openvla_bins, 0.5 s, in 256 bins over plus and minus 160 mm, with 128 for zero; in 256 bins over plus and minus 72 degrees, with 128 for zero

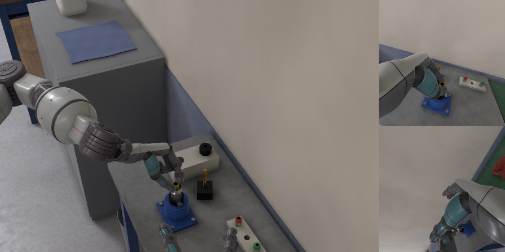R 19 217 909, -11 -78 62, 92 16 36, 119, tips 21 -14 152, 30 130 154, 6 130 155. L -42 161 1304, 51 83 22, -59 53 -62, 5, tips 22 -40 153, 24 -75 155, 9 -56 78. Base. Camera 1123, 0 -75 -66

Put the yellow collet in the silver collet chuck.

128 128 128 128 128 128 255 128 128 128 128 128 128 128 128 128 128 127 127 128 128 128 13 127 138 130 127 119 131 128 128 128 128 128 128
